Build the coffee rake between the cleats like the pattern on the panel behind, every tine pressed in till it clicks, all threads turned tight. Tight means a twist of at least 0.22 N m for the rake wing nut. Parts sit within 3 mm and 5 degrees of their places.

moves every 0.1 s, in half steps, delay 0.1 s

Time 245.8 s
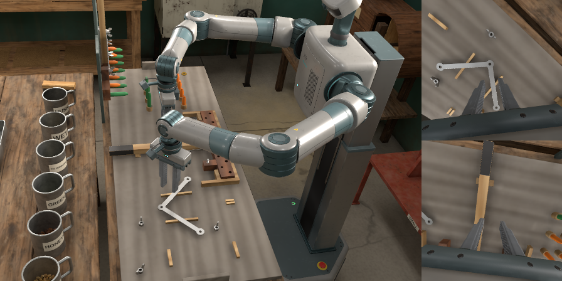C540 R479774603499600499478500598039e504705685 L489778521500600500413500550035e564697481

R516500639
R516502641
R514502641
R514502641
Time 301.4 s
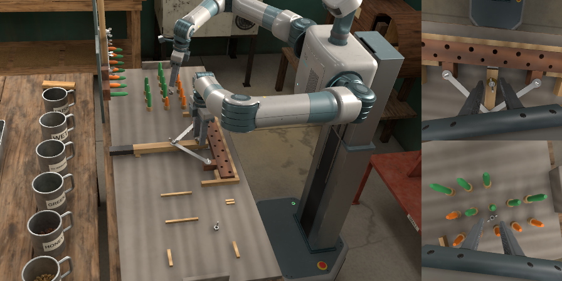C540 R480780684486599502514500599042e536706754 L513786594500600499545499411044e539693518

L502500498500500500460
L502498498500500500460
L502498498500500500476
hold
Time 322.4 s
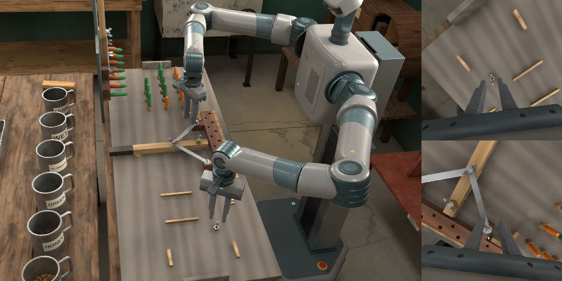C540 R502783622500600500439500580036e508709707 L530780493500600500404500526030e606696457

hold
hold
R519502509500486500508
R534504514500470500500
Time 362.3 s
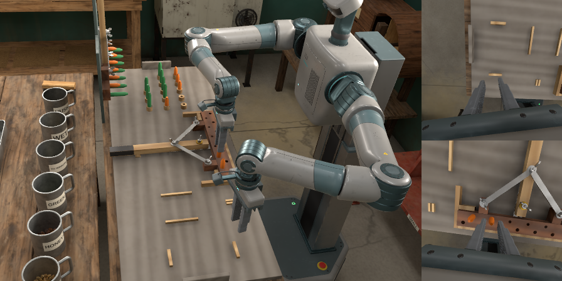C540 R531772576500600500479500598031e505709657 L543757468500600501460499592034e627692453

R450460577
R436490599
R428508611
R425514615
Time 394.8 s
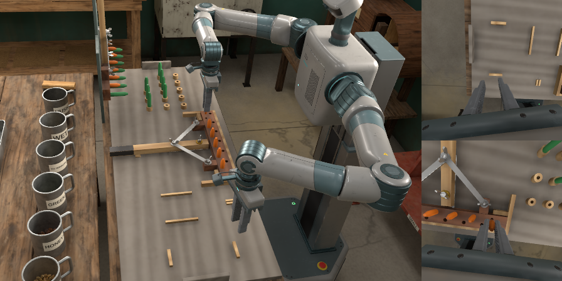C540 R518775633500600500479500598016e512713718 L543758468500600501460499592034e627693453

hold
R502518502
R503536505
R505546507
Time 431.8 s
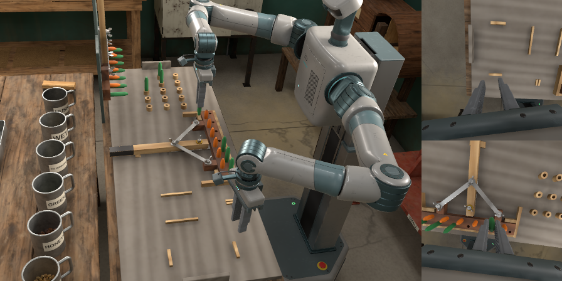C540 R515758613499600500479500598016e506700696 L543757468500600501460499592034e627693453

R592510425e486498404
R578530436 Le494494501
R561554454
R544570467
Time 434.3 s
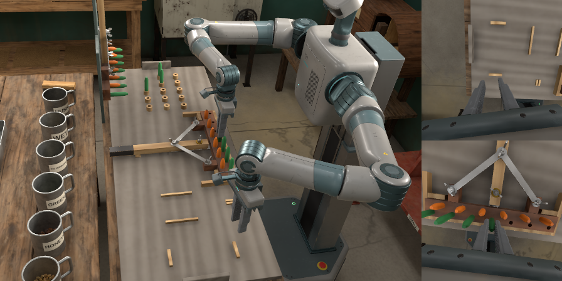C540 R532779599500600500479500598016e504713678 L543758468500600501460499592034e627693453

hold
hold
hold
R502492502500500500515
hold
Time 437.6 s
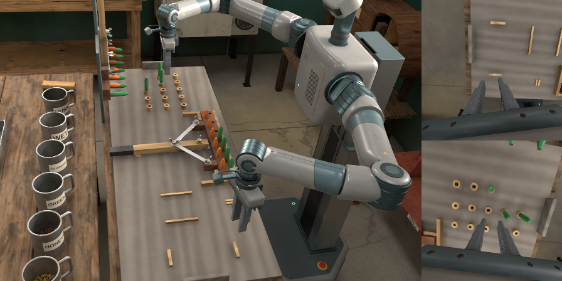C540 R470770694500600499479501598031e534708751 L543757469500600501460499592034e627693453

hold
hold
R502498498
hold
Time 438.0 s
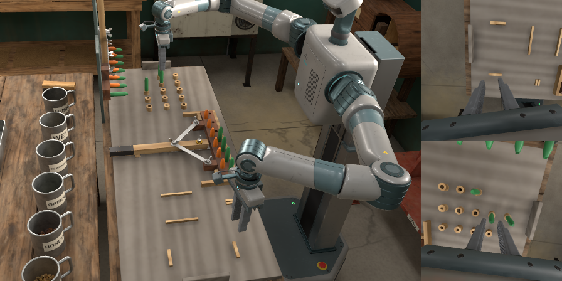C540 R466770699500600500479500598031e534707751 L543757469500600501460499592034e627692453

hold
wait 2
R502498498
hold
hold
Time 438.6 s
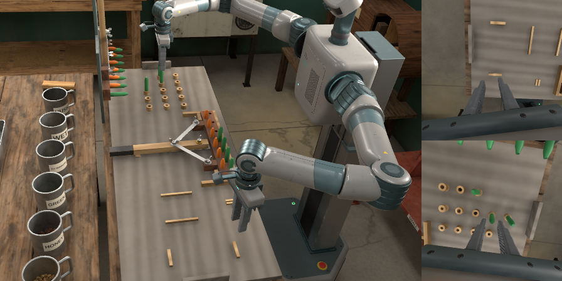C540 R466770699500600500479500598031e534707751 L543757469500600501460499592034e627692453

hold
hold
R502520502
R500544502
R499564504
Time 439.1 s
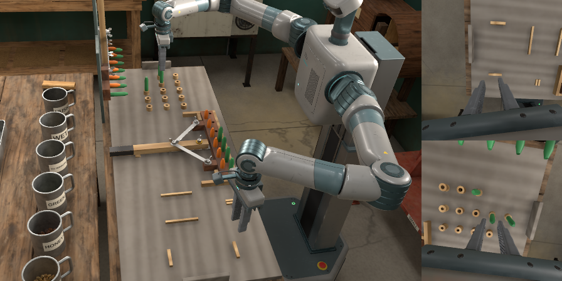C540 R466772699500600500479500598031e534708751 L543757469500600501460499592034e627692453

R500564502
R502544502
hold
R502504502
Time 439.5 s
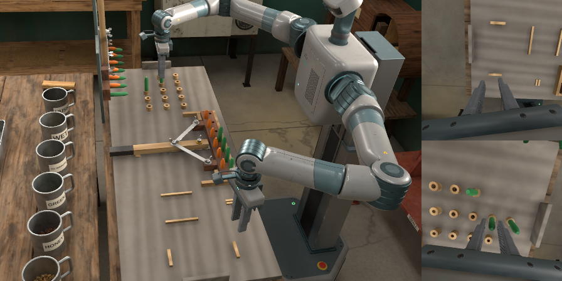C540 R466782699500600500479500598031e534711751 L543757469500600501460499592034e627692453

R502498502500500500470
hold
R502498500
hold
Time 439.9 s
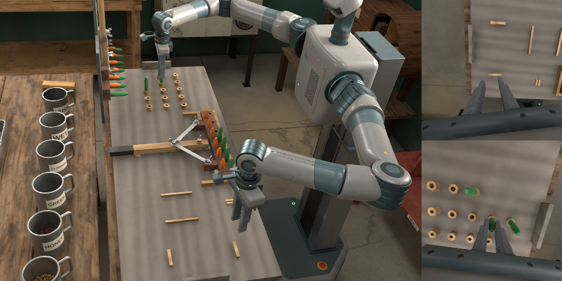C540 R466782699500600500479500598016e534712751 L543757469500600501460499592034e627692453

R502492500
R502456498
R505416495
R518400481
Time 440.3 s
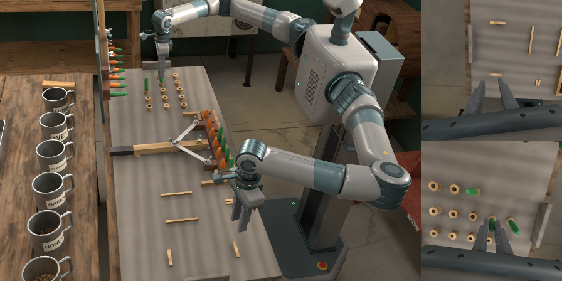C540 R466776699500600500479500598016e534710751 L543757469500600501460500592034e627692453

R534410459
R552442432
R566464410e483484483
R577480398e476490475
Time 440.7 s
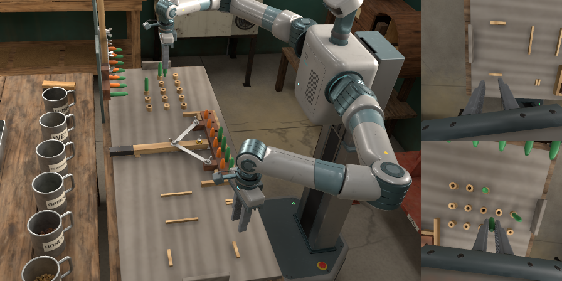C540 R473764689499600500479500598016e533706750 L543757469500600501460499592034e627692453

R580486392e475492469
R582488390e468498464
R582488392e465494457
R582486392
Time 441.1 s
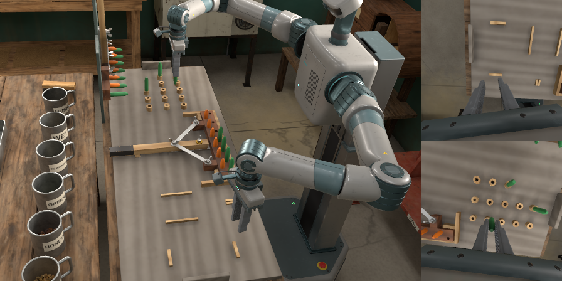C540 R486762671499600501479499598016e528704745 L543757469500600501460499592034e627693453

R582488392
R582488392
R582488392
R582486392
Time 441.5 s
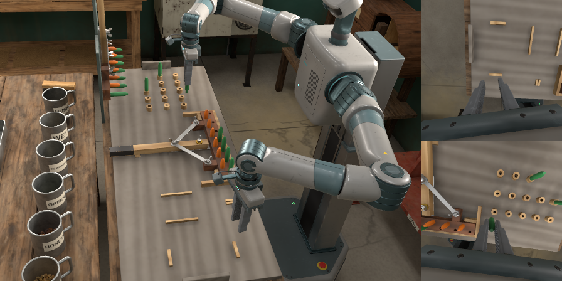C540 R500760652499600501479499598016e520703734 L543757468500600501460499592034e627693453

R582486392e450488412
R579486394e452480402
R579488394
R579490396
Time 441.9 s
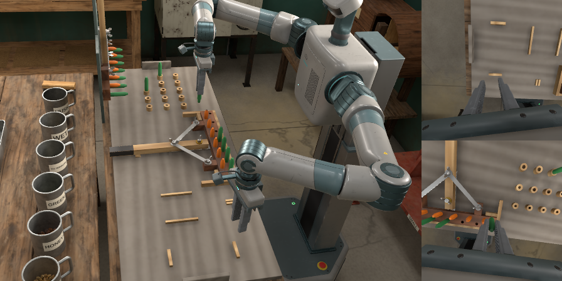C540 R513758634499600501479499598016e512700718 L543757468500600501460499592034e627693453

R576496402
R566512414
R555532430
R543556449
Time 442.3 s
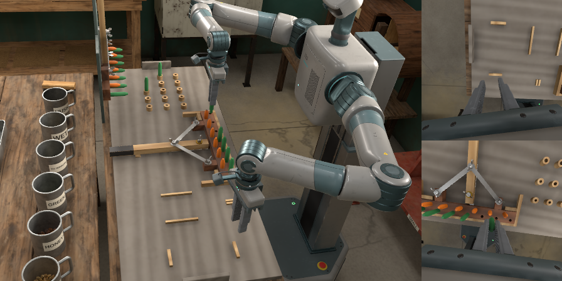C540 R525760618500600501479499598016e506700700 L543757468500600501460499592034e627693453

R533566463
R520552477
hold
R504506499
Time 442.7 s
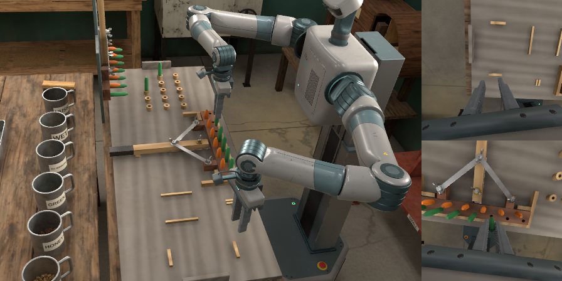C540 R529769613500600500479500598016e505706694 L543757468500600501460499592034e627693453

hold
hold
hold
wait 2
R501498504
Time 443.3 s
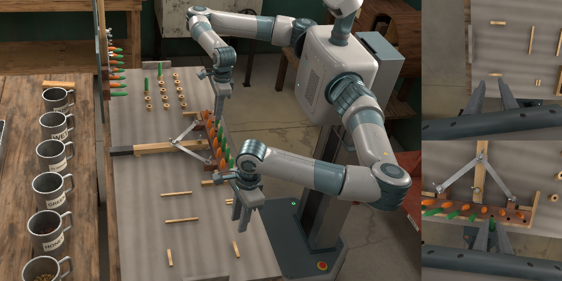C540 R529769613500600500479500598016e505706694 L543757468500600501460499592034e627693453

hold
hold
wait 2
R502518502
R503536505
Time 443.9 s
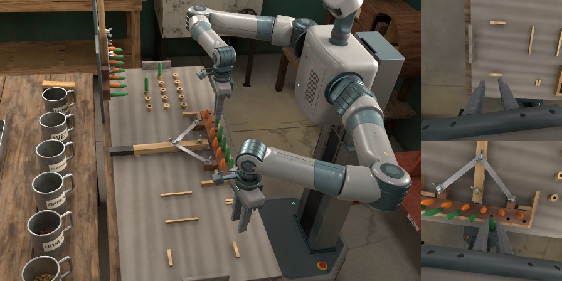C540 R529769613500600500479500598016e505707694 L543757468500600501460499592034e627693453

R505544505
R503540505e501524504
R502534502e502520500
R502536502e502522502
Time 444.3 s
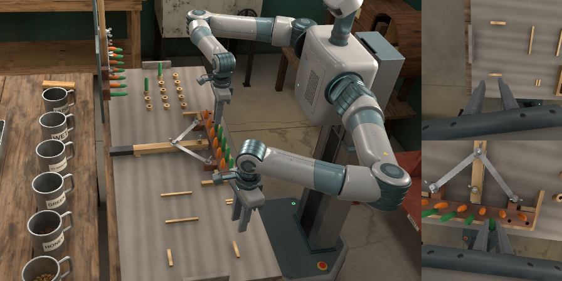C540 R529777613500600500479500598016e505711695 L543757468500600501460499592034e627692453

R502536502e502526502
R502536502e502526502
R502528502e500518500
R502526502
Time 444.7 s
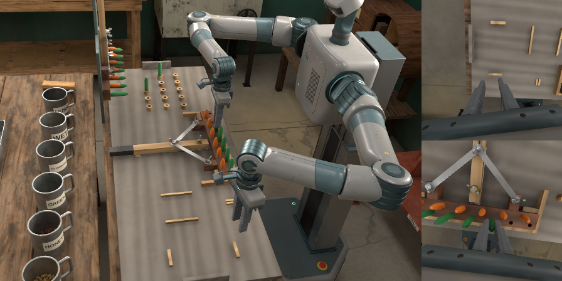C540 R529779613500600500479500598016e506713695 L544757469500600501460499592034e627692453

R502512502
R502496502
R502494502
R502492502
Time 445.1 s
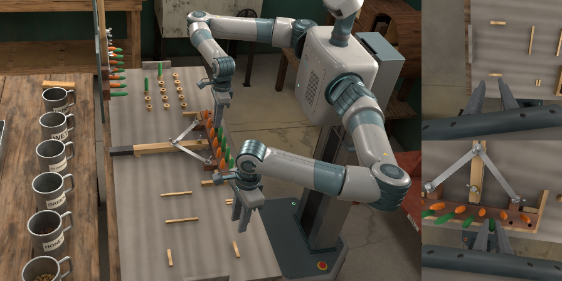C540 R529779613500600500479500598016e505713695 L543758468500600501460499592034e627693453

hold
hold
hold
hold
R502494502500500500515
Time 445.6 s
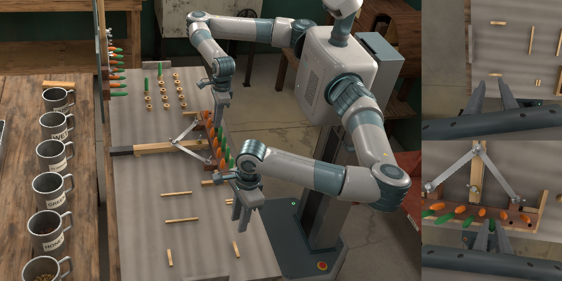C540 R529779613500600500479500598016e505713694 L543757468500600501460499592034e627693453

hold
hold
hold
R502476502
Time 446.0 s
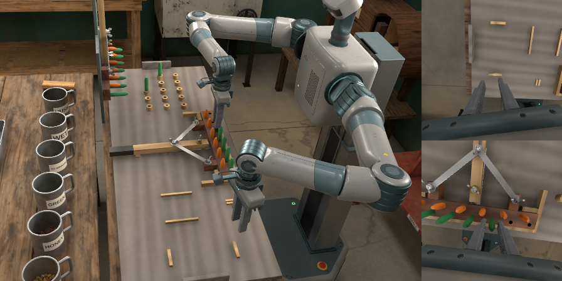C540 R529779613500600500479500598031e505712694 L543757468500600501460499592034e627693453

R502434502
R495402507
R487398518
R466424535
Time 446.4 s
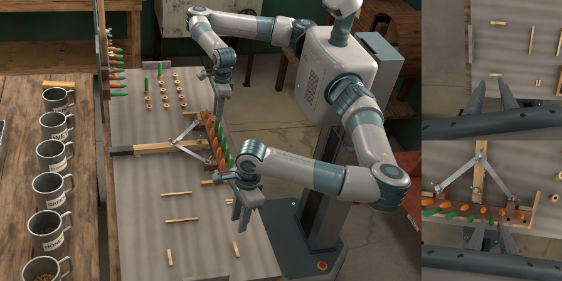C540 R528766614500600500479500598031e505704695 L543757468500600501460499592034e627693453

R442456555
R420486573
R408504584e526504594
R405512589
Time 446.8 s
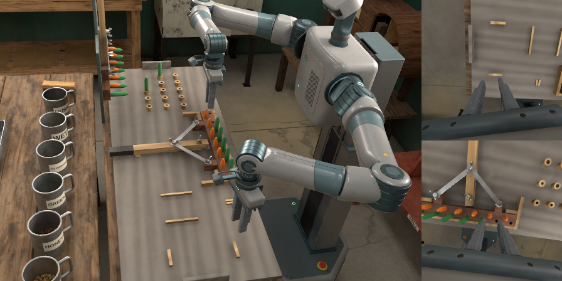C540 R516761624500600500479500598031e509702708 L543757468500600501460499592034e627693453

R404512587
R404512587500500502500
R404512587
R403514589
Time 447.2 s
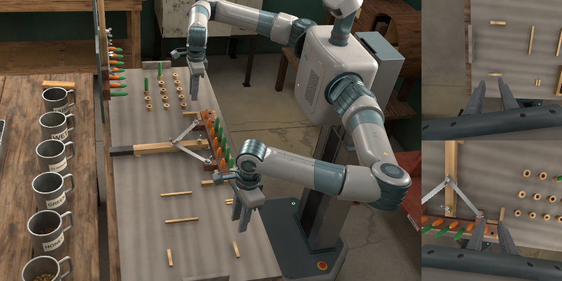C540 R500763638500600500479500598031e514704722 L543757468500600501460499592034e627693453

R403514589
R401514588
R403512589
R403512589
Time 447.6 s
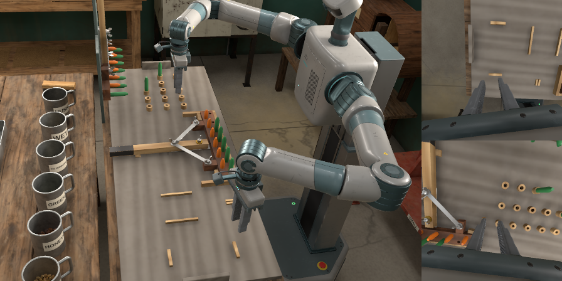C540 R483766653501600500479501598031e518706730 L543757468500600501460499592034e627693453

R404512587
R402512586e506498511
R404512587
R404512587
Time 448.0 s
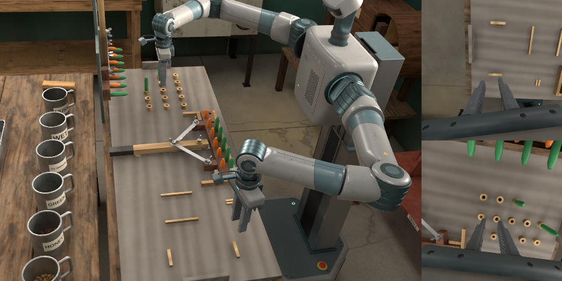C540 R466768668501600499479501598031e520706734 L543757469500600501460499592034e627693453

R404512587
R421510571
R452506544
R481502517
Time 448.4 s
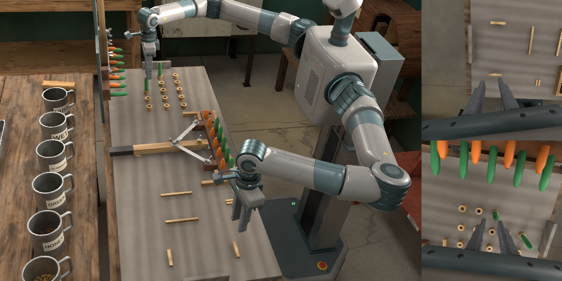C540 R452770680501600499479501598031e520707733 L543757469500600501460499592034e627693453

hold
hold
hold
hold
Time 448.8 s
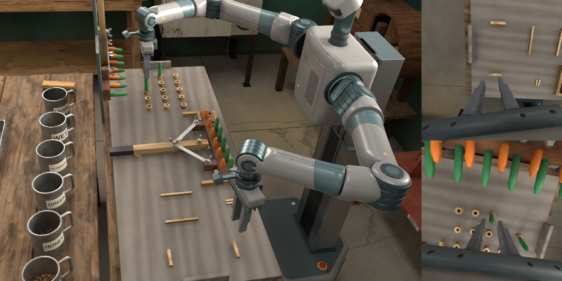C540 R451770681500600500479500598031e519707732 L543757469500600501460499592034e627693453

hold
hold
R502498498
hold
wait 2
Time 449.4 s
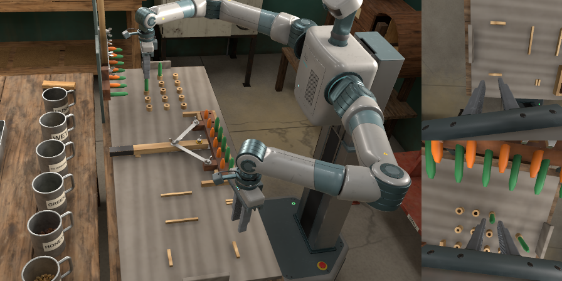C540 R451770680500600500479500598031e519707732 L543757468500600501460499592034e627693453

hold
R502520502
R502544502
R501564504
R499564504
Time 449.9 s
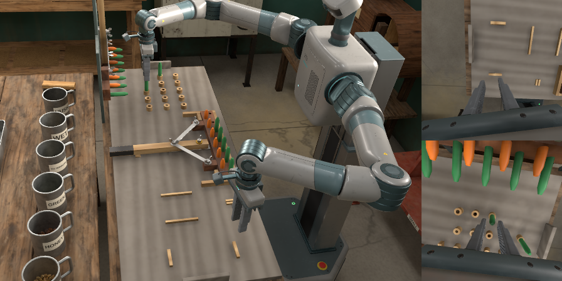C540 R451776680500600500479500598031e519709732 L543757468500600501460499592034e627693453

R499544504
hold
hold
R504498501500500500470
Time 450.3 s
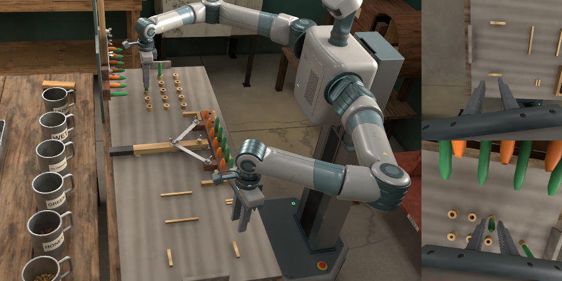C540 R451782681500600500479500598031e519712732 L543757469500600501460499592034e627693453

hold
hold
hold
R502492502
R502454500
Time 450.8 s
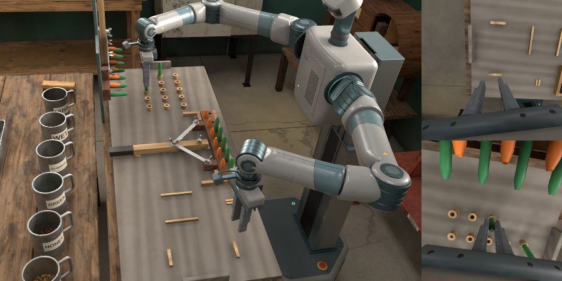C540 R451782681500600500479500598016e519712732 L543757469500600501460499592034e627693453

R509412497
R527396482
R553410465
R583442443
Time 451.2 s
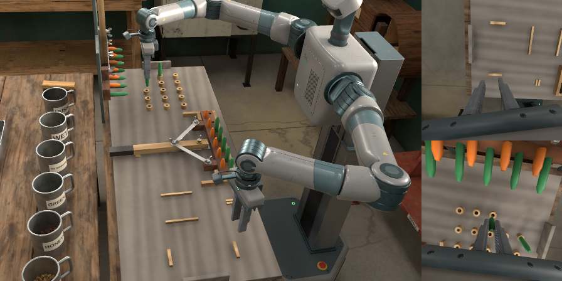C540 R454768678499600500479500598016e520706733 L543757469500600501460499592034e627693453

R601466430
R615478423e503490505
R620484419e500490500
R620484417
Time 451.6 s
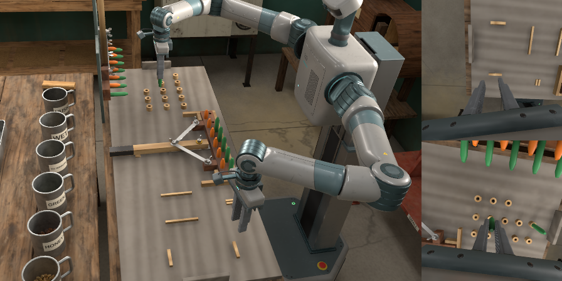C540 R472762666499600500479499598016e521704735 L543757468500600501460499592034e627693453

R620486417
R620484417
R620484417
R620484417
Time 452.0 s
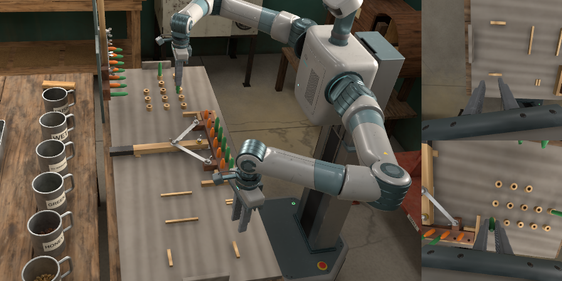C540 R492760651499600500479499598016e519702732 L543757468500600501460499592034e627693453

R620486417
R620488417e467488435
R615492421e466488429
R601508430e469492432
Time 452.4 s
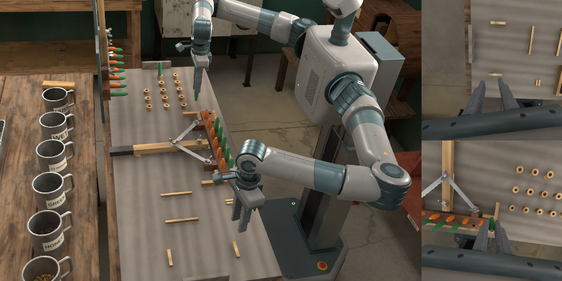C540 R512758637499600500479499598016e514700722 L543757468500600501460499592034e627693453

R587528442e473512436
R566554457e479530448
R550566468
R531556483
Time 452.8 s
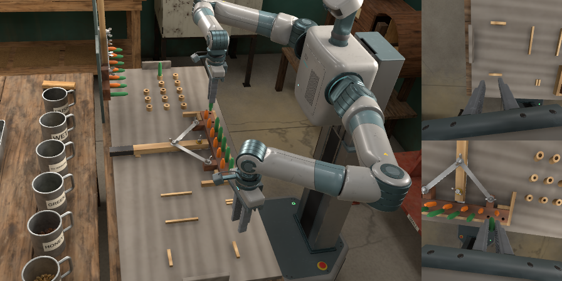C540 R524765629500600500479499598016e510703712 L543757468500600501460499592034e627693453

hold
hold
hold
hold
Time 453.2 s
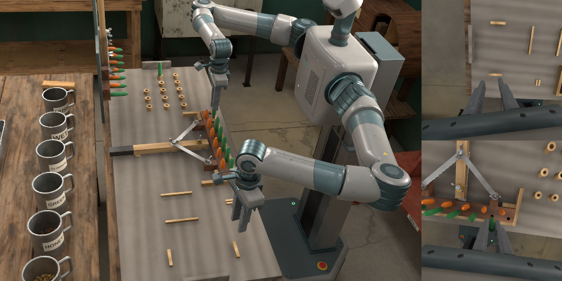C540 R526769628500600500479500598016e509706711 L543757468500600501460499592034e627693453

hold
hold
R499498504
hold
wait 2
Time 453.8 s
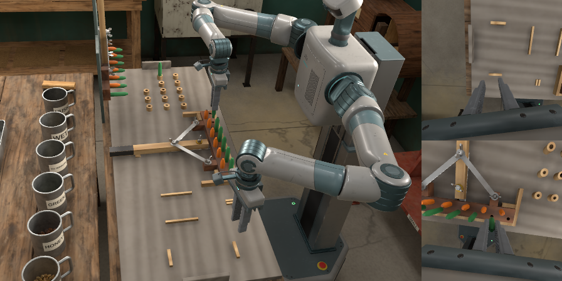C540 R526769628500600500479500598016e509706711 L543757468500600501460499592034e627693453

R504518503
R504534503
R506544503
R504540503
R502536502
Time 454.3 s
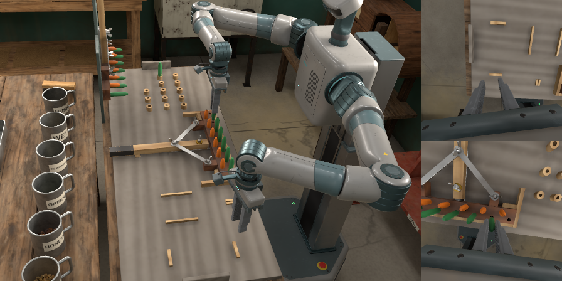C540 R526774628500600500479500598016e509710711 L543757468500600501460499592034e627693453

R502536502
R502536502
R502534502
R502530502
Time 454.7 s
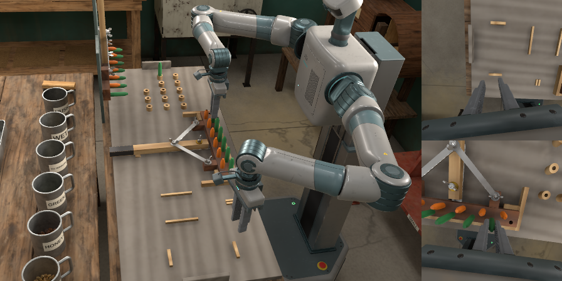C540 R526779628500600500479500598016e510713711 L543757468500600501460499592034e627693453

R502526502
R502512502
R502496502
R502494502
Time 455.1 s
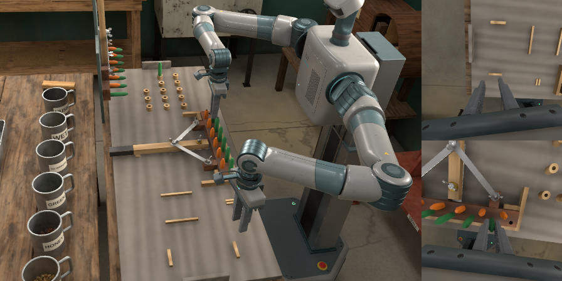C540 R526779628500600500479500598016e510713711 L543758468500600501460499592034e627693453

R502492502
hold
hold
hold
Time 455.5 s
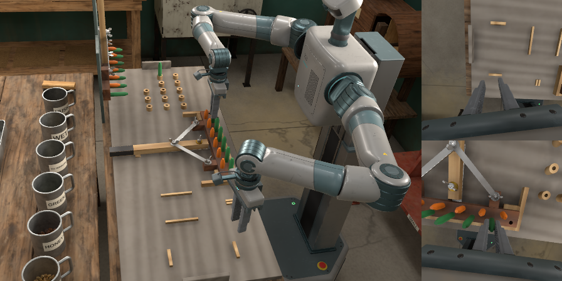C540 R526779628500600500479500598016e510713711 L543757468500600501460499592034e627693453

hold
R504494503500500500515
hold
hold
